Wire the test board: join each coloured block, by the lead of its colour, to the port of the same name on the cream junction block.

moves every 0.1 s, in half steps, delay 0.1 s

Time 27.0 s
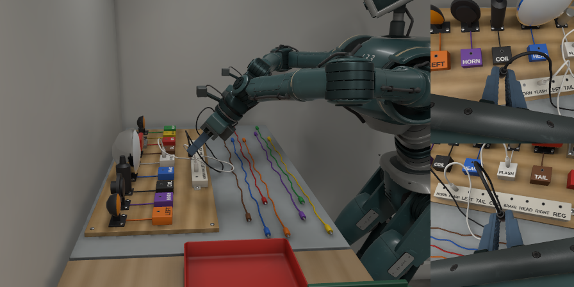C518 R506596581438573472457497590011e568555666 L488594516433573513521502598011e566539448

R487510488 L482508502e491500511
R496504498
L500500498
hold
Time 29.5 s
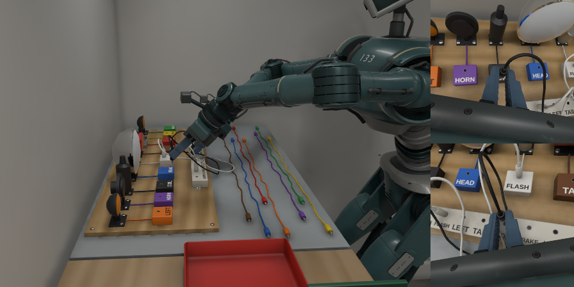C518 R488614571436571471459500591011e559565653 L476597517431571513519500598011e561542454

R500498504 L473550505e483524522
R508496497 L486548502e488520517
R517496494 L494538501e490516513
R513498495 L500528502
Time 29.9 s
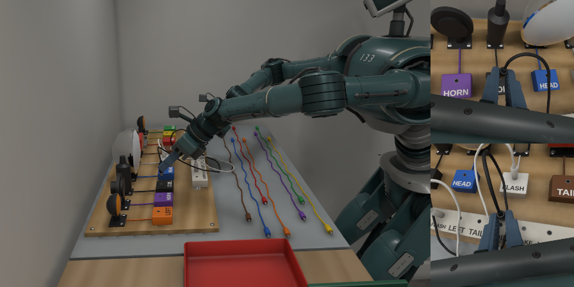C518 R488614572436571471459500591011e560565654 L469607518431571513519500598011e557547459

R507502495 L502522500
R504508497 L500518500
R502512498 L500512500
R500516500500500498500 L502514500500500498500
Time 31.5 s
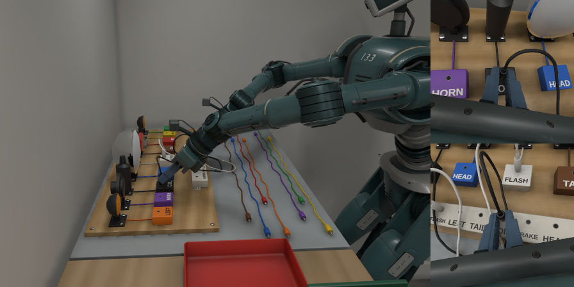C518 R490617571435570471459500591011e560567653 L469615519430570514519500598011e556552461

R500496500
hold
L500498500498500500500
hold
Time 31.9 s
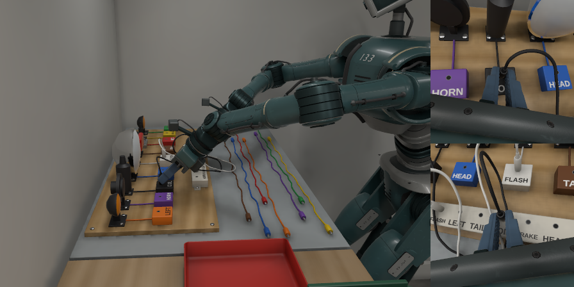C518 R490617571436571471459500591011e560567653 L469615519431571514519499598011e556551460

R500496500500500502510 L500498498500500500510
hold
hold
L502500502
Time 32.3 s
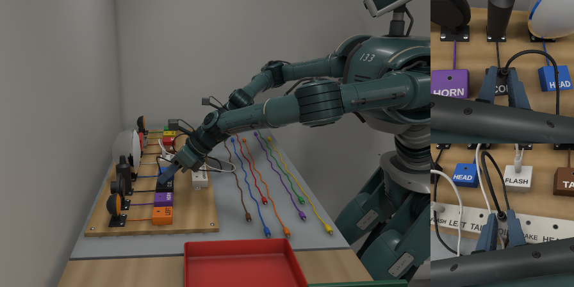C518 R490616571435571471459500591020e560567653 L469614519431571513519500598021e556551461

R502500502 L502498502
R507484505e501486508 L508480499
R515462512e504472517 L519460494498502500500e512470483
R525442529507496495500 L536440488493506495500e517454476
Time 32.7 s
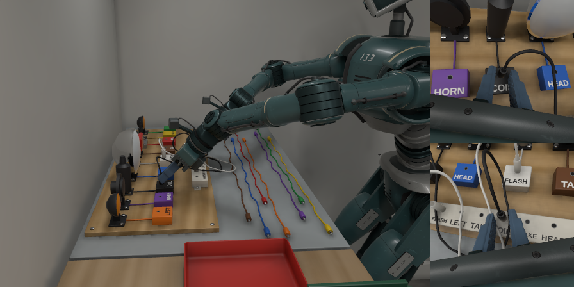C518 R491615572436571471459500591021e560565654 L469612519431571513519500598021e556550460

R530434548515490490500 L548432484486512486500e523442473
R531440558526482485500 L553440480477520477500
R528454566537476478500 L553454478469526472500
R526464572541474475500 L553466478465528470500
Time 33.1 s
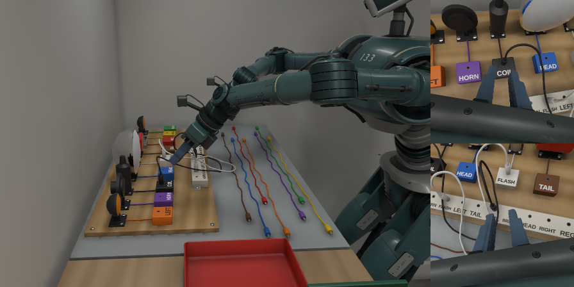C518 R497601581442578475452493587021e564554661 L479599515439578511528508596021e561538455

R523472573541474475500 L553472476464528467500
R523478575541474475500 L553478476464528467500
R523482579541474475500 L553484476466528468500
R522490581539474475500 L554492474466528468500
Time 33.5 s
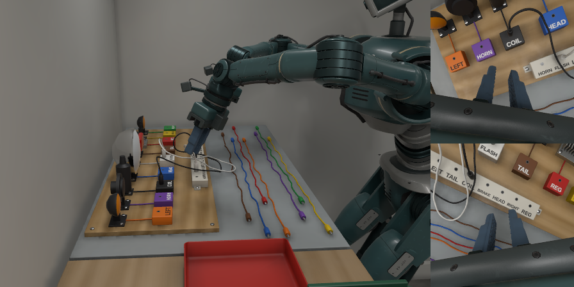C518 R502594597462592492433478571021e566544664 L491592510460591499551524583021e562530456

R520496583539474475500 L554496474466530468500
R518500583541474477500 L554500474466528468500
R518502581541474477500 L554502474464528467500
R517506579541474475500 L551508476464528467500
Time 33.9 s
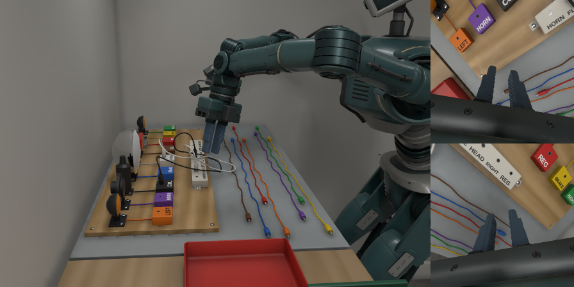C518 R507593615479597515416474548021e567540665 L503591504480596480573528562021e562526459

R517512579541474475497 L547512478466528468497
R515516572541474477500 L543516479465528470500
R514518568539474477500 L541520481465528470500e483496536
R511522560539474477500e491498489 L538522483465528470500
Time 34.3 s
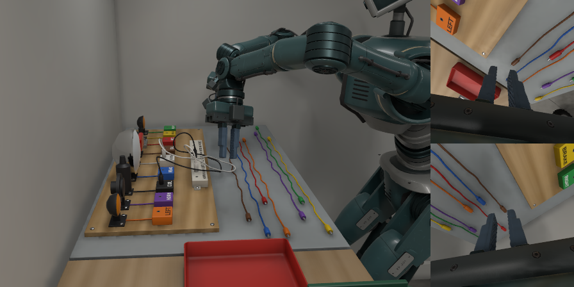C518 R511595633491591541404480522018e567538665 L514594499496590457591521537018e559525465

R510526554539474477500e490496487 L534524484467526470500
R508530547537476480500 L530532486469524472500
R507536539528482483500 L524534487474520479500
R505538527517488490500 L517536492486512486500
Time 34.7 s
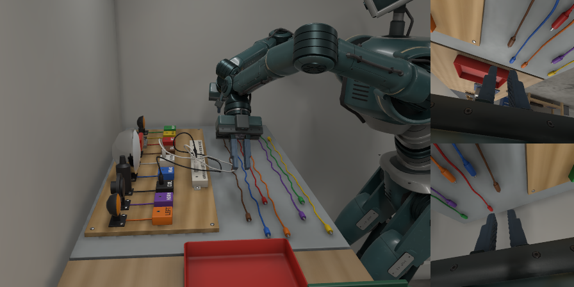C518 R513601645495576565400494499018e566539663 L521599495504576435599506514018e554526473

R502532514509494495500 L509534495493506493500
R501518506 L504520498
hold
hold
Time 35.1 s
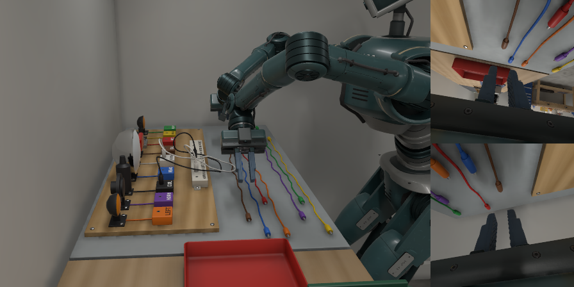C518 R514608649495570571400500493018e564541662 L524606494505570429600500507018e552530476

R500500498
hold
hold
R498514514 L500516486500502500500
R497532526 L501532472
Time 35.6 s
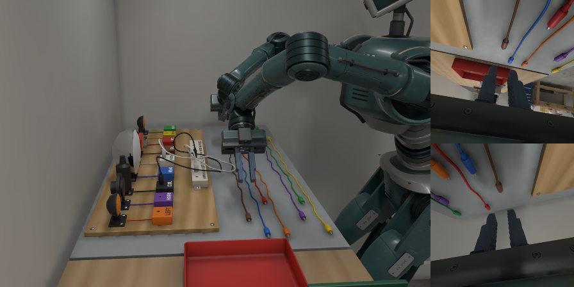C518 R514608649495571571400500493018e564541662 L524606494505571429600500507018e552530476

R496544532 L502544466500502500500
R496550532 L502550466
R499552528 L501552472500502500500
R500548518 L500548482
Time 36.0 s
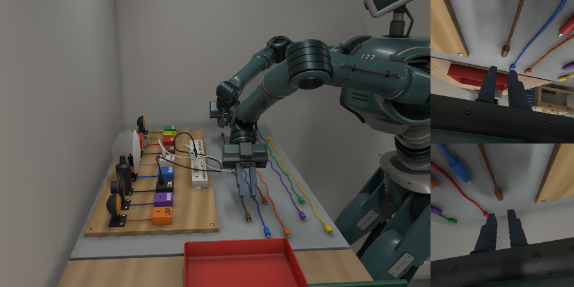C518 R513617655495571571400500493018e565546664 L524615487504570429600500506018e552535472

R499538510 L501538488
R500528504500498500500 L501530494
R500520502 L500520498
R500514502 L500514500
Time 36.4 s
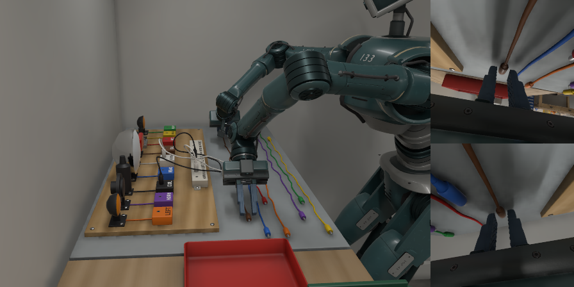C518 R513625658495571571400500492018e565550663 L524624484504570429600500505018e551540472

R500506500 Le501512494
hold
hold
R500504500 L500504500
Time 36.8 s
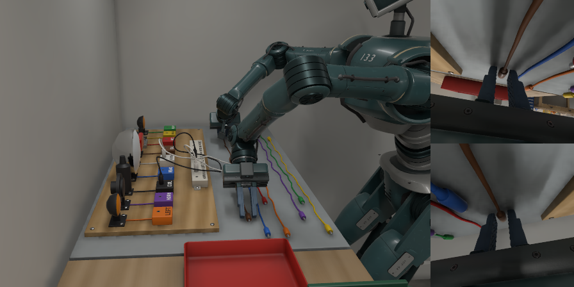C518 R513626658494570571400500492018e565550663 L524625484503570429600500505018e551542471

R500502500500500500482 L500502500502500500482
hold
hold
hold
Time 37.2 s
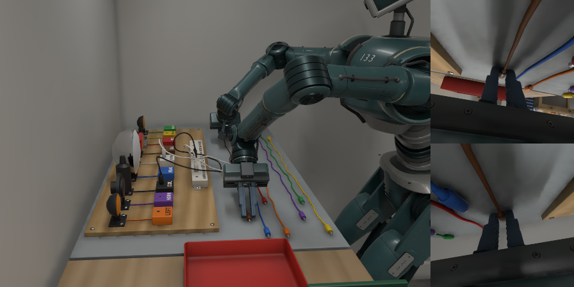C518 R513626658494570571400500492012e565550663 L524625484503571429600500505012e552542471

R498498500 L498500500
R498482496 L498482504
R497460490496502502500 L497460510502498500500
R494436479489508507500 L497436526509494507500
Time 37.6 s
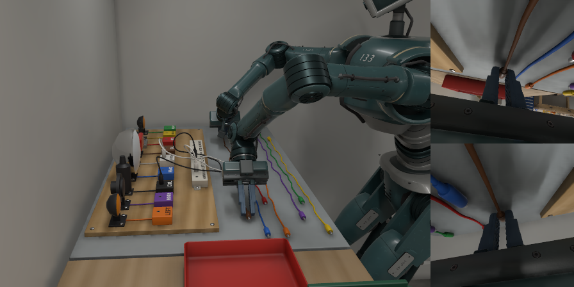C518 R513624658494571571400500492011e565550663 L524622485504571430600500505011e552541471

R492426469480514512500 L495426540516488514500
R487430460470518516500 L494430550526480521500
R483442458463524520500 L491442555533474526500
R480452453461526523500 L491452559535472526500
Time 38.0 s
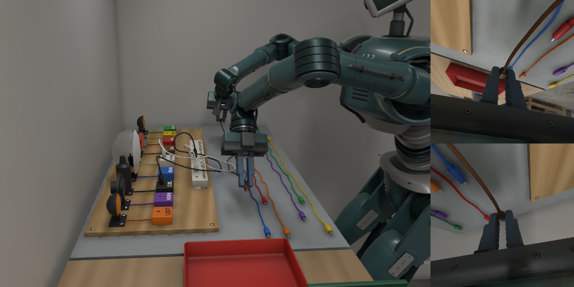C518 R510608650494582557401489505011e568543666 L523607494501582442598511518011e555532467

R478460451461526523500 L488460563535474526500e516476484
R474466448461526523500 L488466569535474528500
R472470446461526523500 L487470573537472529500
R471476444461526523500 L485476575537474529500
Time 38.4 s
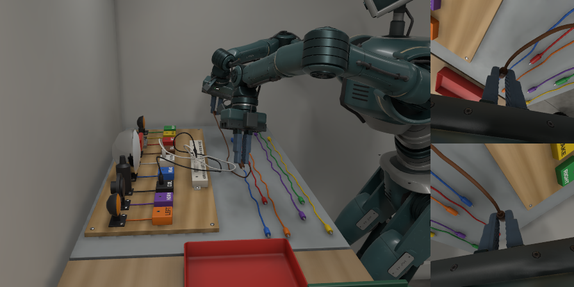C518 R505600639487594532408477530011e570541668 L521598509492594466588523542011e558527464

R471480442461526523500 L485480575535474528500
R469484442461526523500e502502502 L485484577535474528500
R467488444461526523500e503506504 L485488577537474529500
R467490444461524523500e505512507 L483492574537472529500
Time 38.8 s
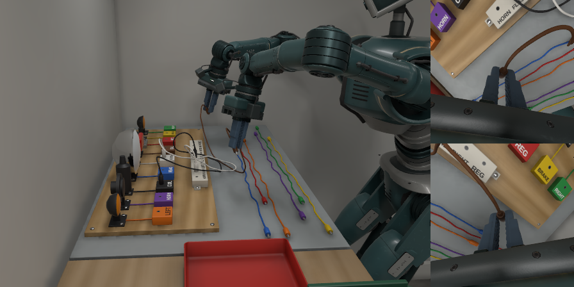C518 R498595626474596508421475556011e571542669 L517594526475596489571526565011e558527464

R467494444461524523500e505514507 L481494572537472529500
R466498448461526523500 L481496570535474528500
R466500449461526525500 L480500566535474528500
R467504454461526525500 L478504562537472531500e485514520
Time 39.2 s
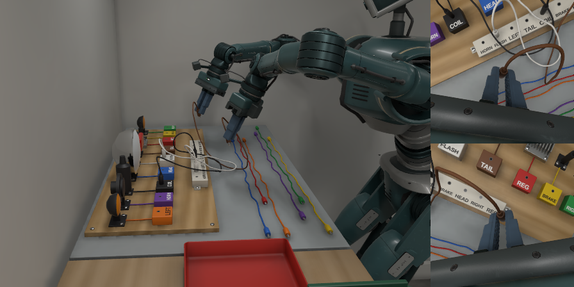C518 R491594614457589486438482577011e572545670 L513593542455589507550519584011e557528466

R467506458461524523500 L479504556535474528500
R467508460465522520500 L480508550531478524500
R464512465472518517500 L476510545528480521500
R465514474483512510500 L474512533516488514500
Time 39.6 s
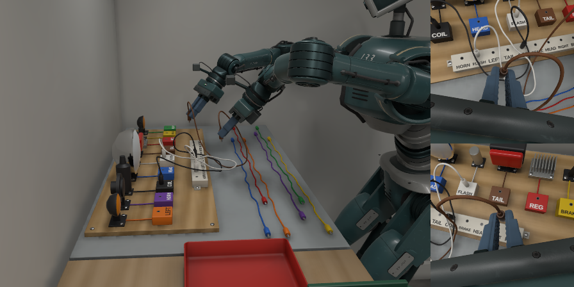C518 R483596605439575473455496589011e572551671 L509594554436575518531504595011e553533471

R472512484493506505500 L474514519507494507500
R485506492 L483510508
R496504498
hold
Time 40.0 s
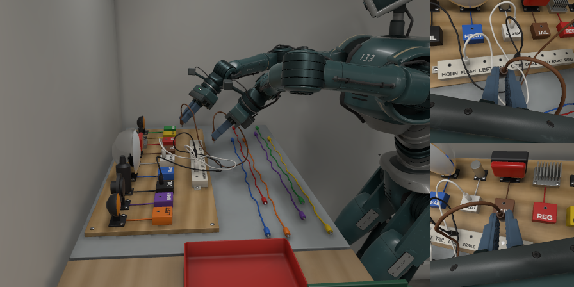C518 R478598601435571471459500591011e569554668 L504596558432570519527500596011e550538475

R500500500
hold
hold
hold
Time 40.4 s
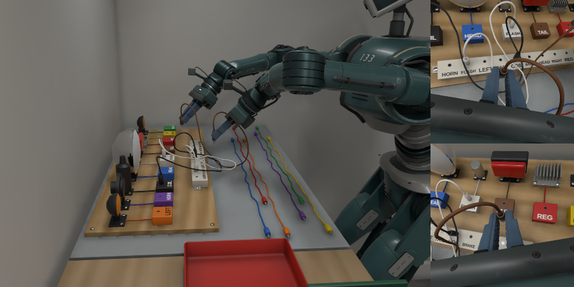C518 R478598601435571471459500591011e569554668 L504596558432570519527500596011e550538475

hold
hold
hold
hold
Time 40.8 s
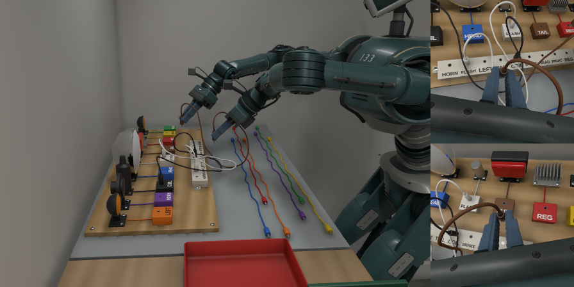C518 R478598601435571471459500591011e569554668 L504596558432571519527500596011e550538475

hold
hold
hold
hold
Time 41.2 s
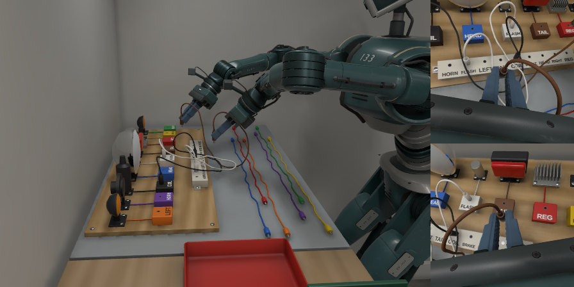C518 R478598601435571471459500591011e569554668 L504596558432571519527500596011e550538475

hold
hold
hold
hold
